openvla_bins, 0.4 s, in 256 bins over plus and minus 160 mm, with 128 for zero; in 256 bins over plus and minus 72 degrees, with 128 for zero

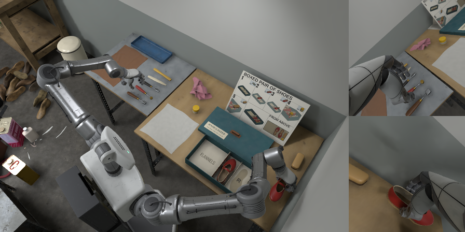R 581 350 1435, 5 54 84, 76 52 -38, 41, tips 14 21 134, 25 78 135, 7 78 135, -12 82 131. L -232 -194 1688, 5 54 84, -78 55 -31, 45, tips 14 -20 134, 25 -81 135, 6 -81 135, -11 -82 131. Base. Camera 1493, -4 -54 -84

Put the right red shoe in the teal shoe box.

71 96 109 128 128 128 64 128 128 128 128 128 128 128 128 128 128 128 128 128 128 128 128 128 128 112 128 128 128 128 128 128 128 128 128 128 128 128 128 128 128
